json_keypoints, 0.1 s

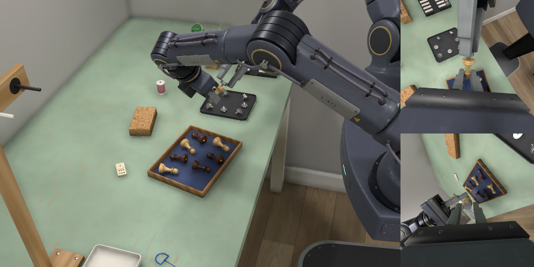R 481 -155 983, 53 60 -60, -67 -13 -73, 29. L 515 -117 950, -36 -40 -84, -74 67 0, 16. Camera 350 897 1670, 15 -76 -63, -99 -15 -5
{"right": {"points": [417.0, -227.6, 1054.5, 497.2, -152.3, 1000.7, 464.6, -158.6, 965.2]}, "left": {"points": [558.8, -69.3, 1050.7, 502.1, -105.3, 949.7, 528.5, -129.2, 949.6]}}

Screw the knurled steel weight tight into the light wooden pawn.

{"right": {"points": [417.7, -227.7, 1055.0, 491.8, -148.5, 999.7, 470.7, -161.7, 967.6]}, "left": {"points": [558.9, -69.4, 1050.7, 507.7, -110.4, 949.7, 522.8, -124.2, 949.6]}}
